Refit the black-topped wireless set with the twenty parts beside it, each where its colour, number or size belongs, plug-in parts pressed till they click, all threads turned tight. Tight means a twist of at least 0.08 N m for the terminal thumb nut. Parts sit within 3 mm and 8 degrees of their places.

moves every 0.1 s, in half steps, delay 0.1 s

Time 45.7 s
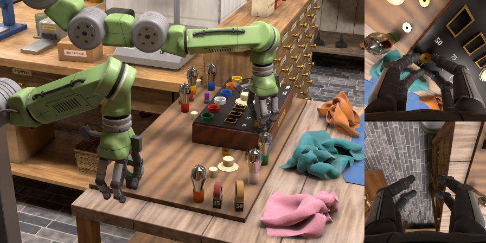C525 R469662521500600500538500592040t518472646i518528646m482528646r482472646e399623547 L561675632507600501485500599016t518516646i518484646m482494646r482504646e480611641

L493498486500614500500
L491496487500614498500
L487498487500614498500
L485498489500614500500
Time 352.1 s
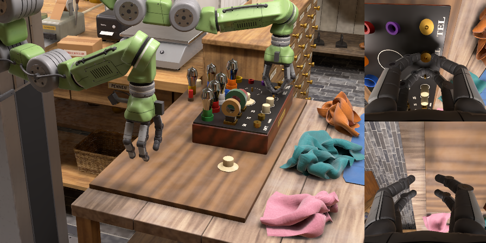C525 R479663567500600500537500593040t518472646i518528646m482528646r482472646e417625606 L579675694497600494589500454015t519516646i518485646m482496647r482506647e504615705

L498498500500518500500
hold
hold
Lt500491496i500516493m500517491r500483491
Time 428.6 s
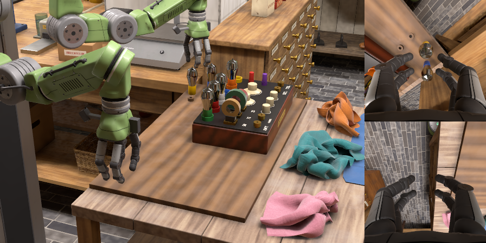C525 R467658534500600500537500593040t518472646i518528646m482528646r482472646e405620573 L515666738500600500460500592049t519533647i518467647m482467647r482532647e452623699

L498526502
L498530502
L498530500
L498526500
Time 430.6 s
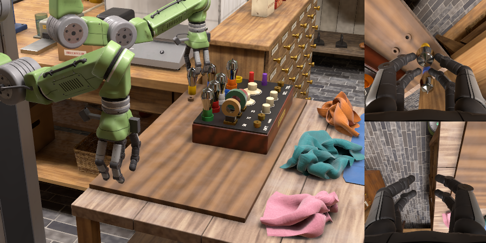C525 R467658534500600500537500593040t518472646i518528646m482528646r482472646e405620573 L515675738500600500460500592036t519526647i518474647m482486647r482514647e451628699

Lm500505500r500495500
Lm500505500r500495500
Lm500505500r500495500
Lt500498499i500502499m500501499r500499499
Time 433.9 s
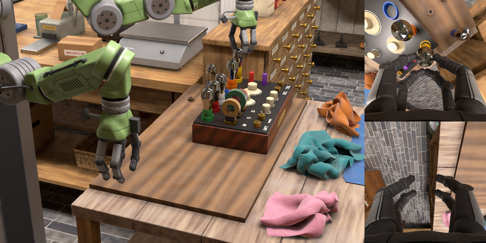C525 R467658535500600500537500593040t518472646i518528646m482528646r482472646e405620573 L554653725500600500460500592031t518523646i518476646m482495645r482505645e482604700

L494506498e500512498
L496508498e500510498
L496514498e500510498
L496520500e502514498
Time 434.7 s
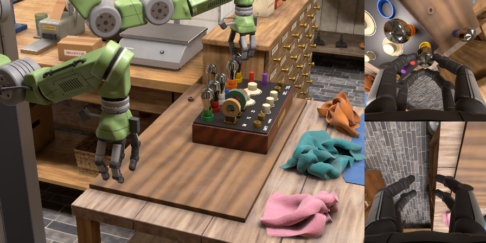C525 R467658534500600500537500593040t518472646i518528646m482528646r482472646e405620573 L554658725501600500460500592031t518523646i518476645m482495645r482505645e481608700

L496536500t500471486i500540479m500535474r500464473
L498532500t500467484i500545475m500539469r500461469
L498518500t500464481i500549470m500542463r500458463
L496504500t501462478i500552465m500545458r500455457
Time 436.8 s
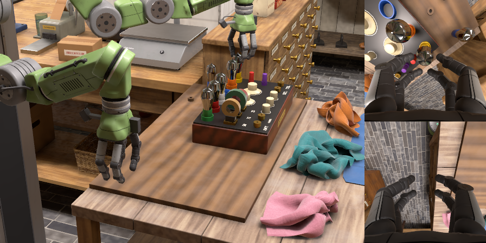C525 R467658535500600500537500593040t518472646i518528646m482528646r482472646e405620573 L554657725500600500460500592049t519532646i518467646m482480646r482520646e481607700

L496488498t500498500i500502500
L496472498t500498500i500504500r500503500
L496456502
L492446506
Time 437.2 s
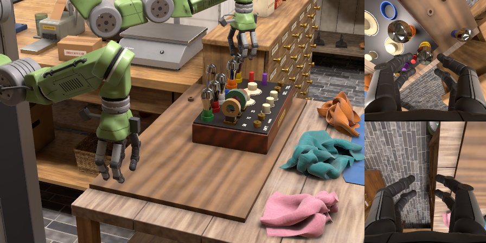C525 R467658535500600500537500593040t518472646i518528646m482528646r482472646e405620573 L553653725500600500460500592046t519531646i518468646m482471647r482529647e481604701

L481452515t500502500i500499500m500497500r500503500
L470468526
L457492542
L445514557
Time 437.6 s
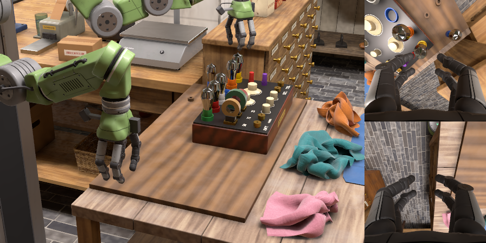C525 R467658534500600500537500593040t518472646i518528646m482528646r482472646e405620573 L550645729500600500460500592048t519532646i518468646m482469647r482532647e478601703

L436534568
Re502498498 L434550572e462554526
L442560561
L457564544502502502500
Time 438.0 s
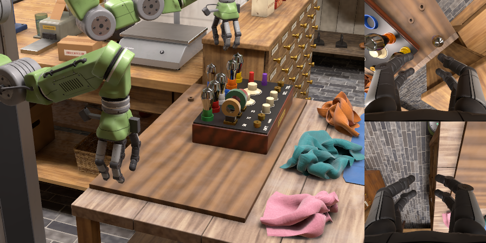C525 R467658535500600500537500593040t518472646i518528646m482528646r482472646e405620573 L537653743500600500460500592048t519532646i518468646m482468647r482532647e470611708

L475558525
L487544509
L494526502
L496510500
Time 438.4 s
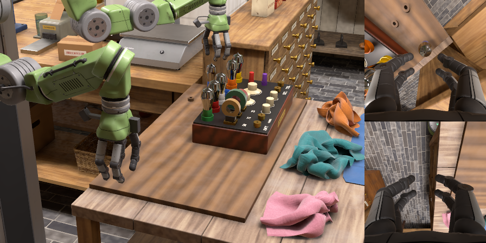C525 R467658535500600500537500593040t518472646i518528646m482528646r482472646e405620573 L533665748499600500461500592048t519532646i518468646m482468647r482532647e468617709

hold
hold
hold
hold
hold
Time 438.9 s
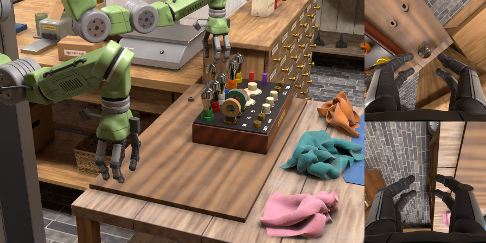C525 R467658535500600500537500593040t518472646i518528646m482528646r482472646e405620573 L533665748499600501461499592048t519532646i518468646m482468647r482532647e468617709

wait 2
L498506498
L498516498500498498500
L498526498
L498530498
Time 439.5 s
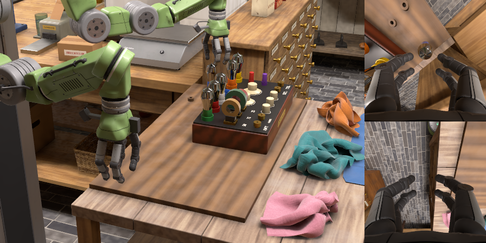C525 R467658535500600500537500593040t518472646i518528646m482528646r482472646e405620573 L533669748500600500460500592048t519532646i518468646m482468647r482532647e468619708

L498530498
L498526498
L498518500
L498510498t500498500i500503500m500503500r500497500
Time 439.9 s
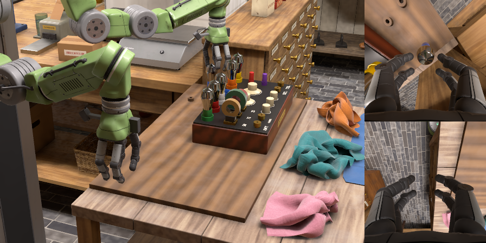C525 R467658535500600500537500593040t518472646i518528646m482528646r482472646e405620573 L533675748500600500460500592048t519532646i518468646m482468647r482532647e467622708

L496504500t500496500i500505500m500505500r500495500
Lm500505500
Lt500496500i500505500m500505500r500495500
Lt500496500i500505500m500505500r500495500
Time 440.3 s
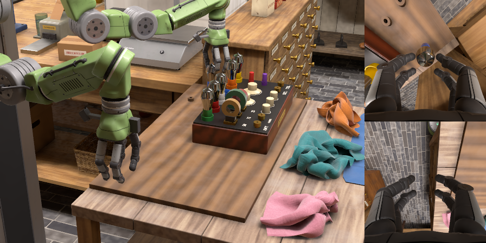C525 R467658535500600500537500593040t518472646i518528646m482528646r482472646e405620573 L533675748500600501460500592039t519528646i518473646m482473647r482527647e467623708

L498498498t500496500i500505500m500505500r500495500
Lt500496500i500505500m500505500r500495500
Lt500501500i500499500m500505500r500495500
Li500499500m500505500r500495500
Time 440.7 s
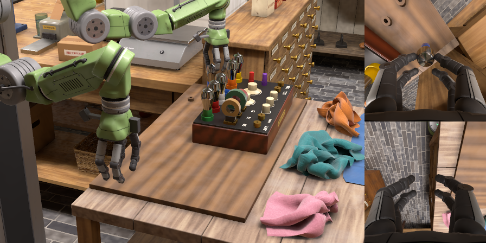C525 R467658535500600500537500593040t518472646i518528646m482528646r482472646e405620573 L533675748500600501460500592035t519526647i518475647m482479647r482522647e467623708

Lm500505500r500495500
Lm500505500r500495500
Lm500505500r500495500
Lm500505500r500495500
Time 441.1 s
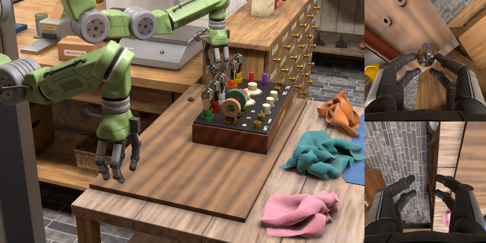C525 R467658535500600500537500593040t518472646i518528646m482528646r482472646e405620573 L533675748500600501460500592037t519527646i518474647m482484647r482516647e467623708

Lm500505500r500495500
Lm500505500r500495500
Lm500505500r500495500
Lm500505500r500495500
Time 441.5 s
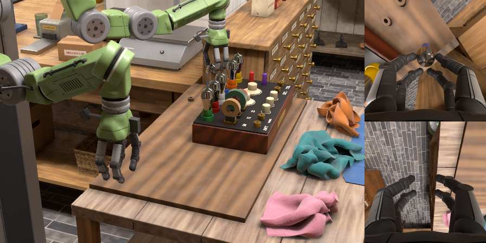C525 R467658535500600500537500593040t518472646i518528646m482528646r482472646e405620573 L533675748500600501460500592037t519527646i518474647m482490647r482510647e467623708

Lm500505500r500495500
Li500502499m500501499r500499499
Lt500484495i500524491m500522488r500479488
Lt500468487i500544477m500539471r500461471
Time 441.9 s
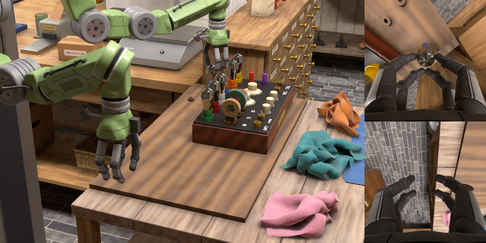C525 R467658535500600500537500593040t518472646i518528646m482528646r482472646e405620573 L533675748500600501460500592033t519526646i518477646m482494646r482506646e467623708

Lt500459477i500553463m500547455r500453456
L498494498i500551464m500546456r500454457
L496482496i500551464r500454457
L492468492498498500500t499461478i500552464m500546457r500454458
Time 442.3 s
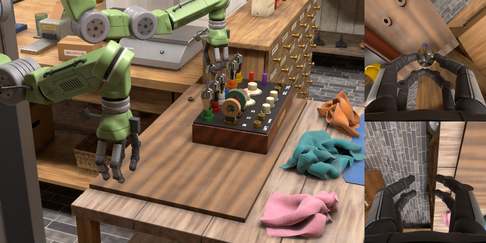C525 R467658535500600500537500593040t518472646i518528646m482528646r482472646e405620573 L533674748500600501460500592030t519524645i518478645m482496645r482504645e467622708

L486456473498490500500
L479448451500480500500
L475440422500468500500
L474436402500460500500
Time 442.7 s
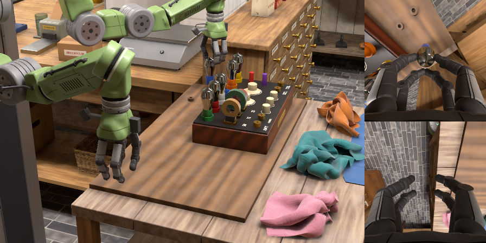C525 R467658535500600500537500593040t518472646i518528646m482528646r482472646e405620573 L530664739501600500448500586030t518524645i518478645m482496645r482504645e463619703

L482436391498454500500
L497438386498452502500
L515442387498450502500e502456458
L530450392498452502500e520468463
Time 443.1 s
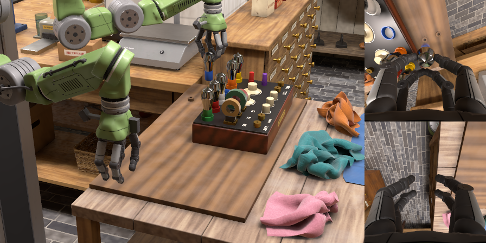C525 R467658534500600500537500593040t518472646i518528646m482528646r482472646e405620573 L529652716501600501423500564030t518524645i518478645m482496645r482504645e458611692

L540464404498456500500e534478470
L543478418498462500500
L538496440498472500500
L526512461498482500500
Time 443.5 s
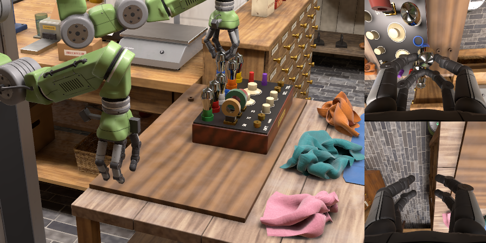C525 R467658534500600500537500593040t518472646i518528646m482528646r482472646e405620573 L537647700500600501410500543030t518524645i518478645m482496645r482504645e463607687

L513526479498490500500
L504526492
L498516498
L496506500
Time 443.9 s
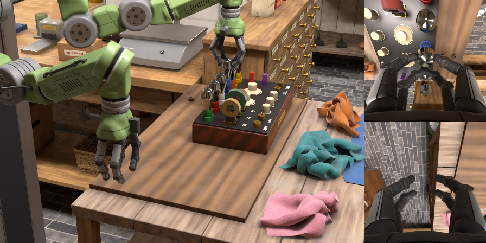C525 R467658534500600500537500593040t518472646i518528646m482528646r482472646e405620573 L540652696500600500407500537030t518524645i518478645m482496645r482504645e466608686

hold
L498498500
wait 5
L496500500t501462479i499552464
L496504500i499552464
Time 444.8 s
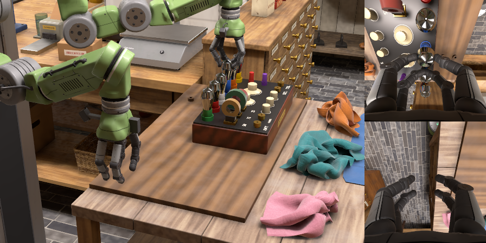C525 R467658534500600500537500593040t518472646i518528646m482528646r482472646e405620573 L540652696500600500407500537030t518524645i518478645m482496645r482504645e466609686

L496510502i499552464
L496514502i499552464
L498518500i499552464
L498522500i499552464
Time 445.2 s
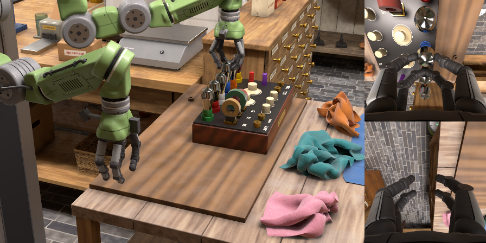C525 R467658534500600500537500593040t518472646i518528646m482528646r482472646e405620573 L540655696500600500407500537030t519524645i518478645m482496645r482504645e465611686

L498526500i499552464
L498526500i499552464
L496530500i499552464
L496538500
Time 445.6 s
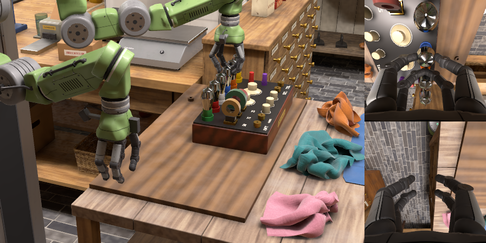C525 R467658534500600500537500593040t518472646i518528646m482528646r482472646e405620573 L540658696501600500407501537030t519523645i518478645m482496645r482504645e465613686

L498538500
L498534500
L498522500
L498508500
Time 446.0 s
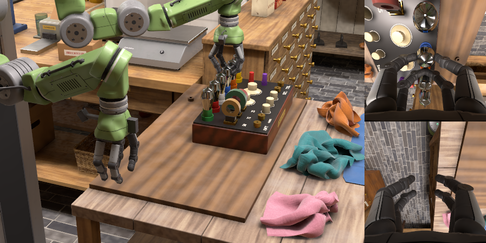C525 R466658534500600500537500593040t518472646i518528646m482528646r482472646e405620573 L540658696501600499407501537030t519523645i518477645m482496645r482504645e466613686

L498498500
L496490500
hold
L496490500
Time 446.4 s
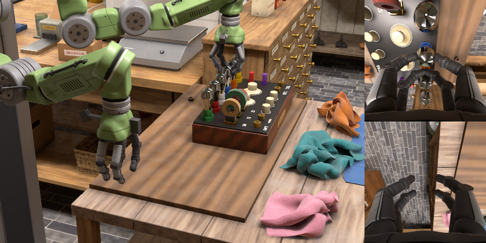C525 R467659534500600500537500593040t518472646i518528646m482528646r482472646e405620573 L540658696500600499407500537030t519523645i518478645m482496645r482504645e465612686

hold
hold
hold
Lt499479492i500531486m500528482r500472483
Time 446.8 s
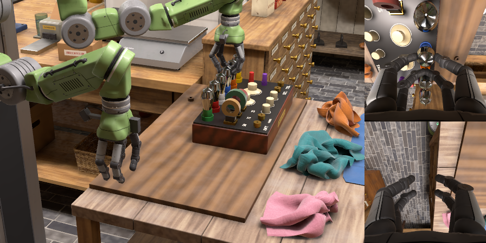C525 R467658534500600500537500593040t518472646i518528646m482528646r482472646e405620573 L540658696500600500407500537030t519523645i518478646m482496645r482504645e465612686

Lt500499500i500501500m500501500r500499500
Lt500501500i500499500m500499500r500501500
Lt500501500i500499500m500499500
Lt500502499i500499499m500499499r500501499
Li500498499m500499499r500501499
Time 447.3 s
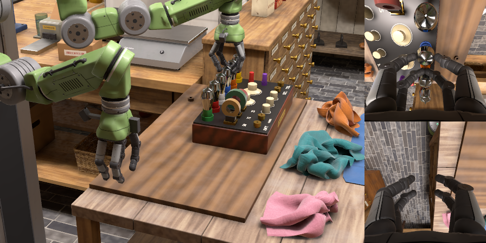C525 R467658534500600500537500593040t518472646i518528646m482528646r482472646e405620573 L540657696500600500407500537034t519525645i518475646m482493646r482507645e465611686

Lt500509501i500492500m500488500r500513501
Li500491500m500482501r500519501
Lt500505501i500495501m500480501r500520501
Lt499500501i500500501
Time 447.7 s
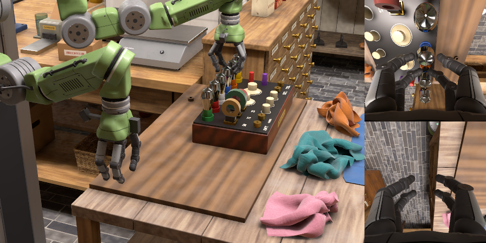C525 R467658534500600500537500593040t518472646i518528646m482528646r482472646e405620573 L540657696500600500407500537049t519533646i518468646m482481646r482520646e465611686

L496490498t499498500i500503500
L496474498t500497500m500497500
L500460498
L504454494
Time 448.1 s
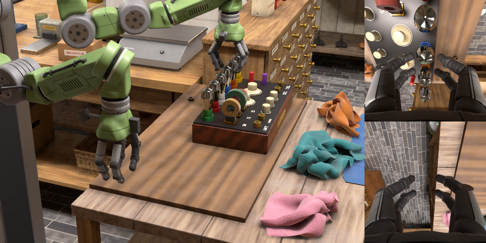C525 R467658534500600500537500593040t518472646i518528646m482528646r482472646e405620573 L540655696500600500407500537046t518532646i518470646m482471646r482529646e465610686

L511444487
L519430477t500493499i500511498m500511498r500489498e530456494
Re502502498 L528418472t500499500i500501500m500501500r500499500e539446490
L532414470t500493499i500510498m500510498r500490498
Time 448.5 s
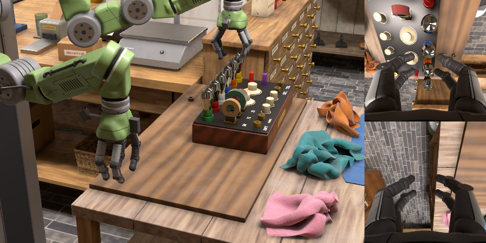C525 R467658534500600500537500593040t518472646i518528646m482528646r482472646e405620573 L543641693500600500407500537037t519527646i518475645m482475646r482525645e471599684

L532420470t500501501i500496501m500496501r500504501e543446488
L526438473i500497501
L517466481
L509494488
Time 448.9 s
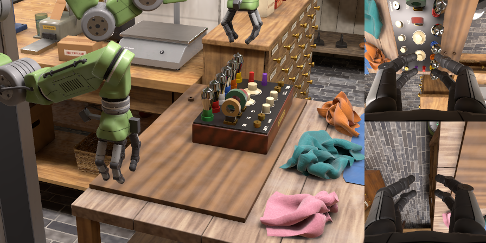C525 R467658534500600500537500593040t518472646i518528646m482528646r482472646e405620573 L550627687500600500407500537038t519527647i518473646m482474646r482526646e477590683

L502510494
hold
L498502500
hold
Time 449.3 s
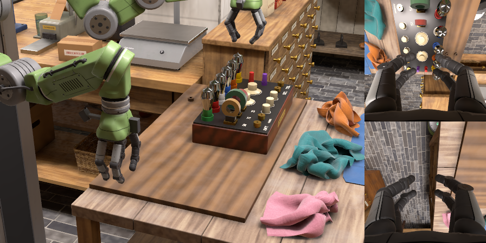C525 R467658534500600500537500593040t518472646i518528646m482528646r482472646e405620573 L551628686500600500407500537039t519527647i518472646m482472646r482528646e478591682

hold
hold
hold
hold
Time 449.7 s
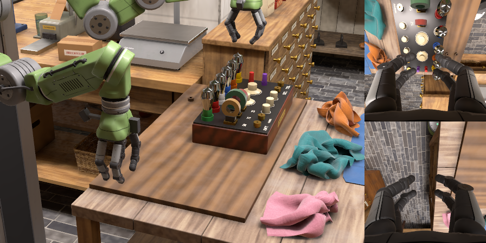C525 R467658534500600500537500593040t518472646i518528646m482528646r482472646e405620573 L551628686500600500407500537039t519527647i518472646m482472646r482528646e478591682

hold
hold
hold
hold
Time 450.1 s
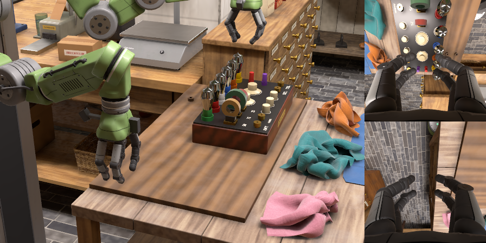C525 R467658534500600500537500593040t518472646i518528646m482528646r482472646e405620573 L551628686500600500407500537039t519527647i518472646m482472646r482528646e478591682

done
